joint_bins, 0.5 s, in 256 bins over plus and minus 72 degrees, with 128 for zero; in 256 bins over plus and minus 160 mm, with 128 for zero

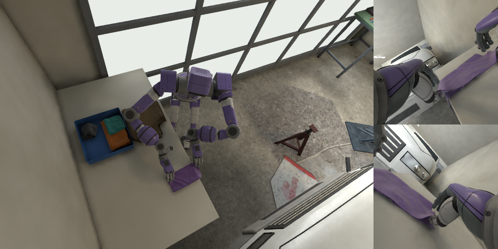R joints 82 50 -76 102 -11 -31 72, 631 -134 32, 58 11 -81, 72 41 57, 21, tips 15 29 125, 21 65 126, 4 65 125, -13 66 122. L joints 111 18 -122 116 5 -107 130, 525 46 32, 57 9 -82, -78 -25 -57, 22, tips 15 -29 124, 21 -65 125, 4 -65 125, -13 -66 122. Torso joints 371. Base. Camera 976 -236 1469, -46 14 -87, 1 99 15

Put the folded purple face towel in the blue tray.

129 140 129 144 133 123 126 73 128 125 128 128 130 128 128 130 128 128 130 128 131 123 131 138 134 115 128 75 128 131 128 128 126 128 128 126 128 128 125 128 127 128 128 128
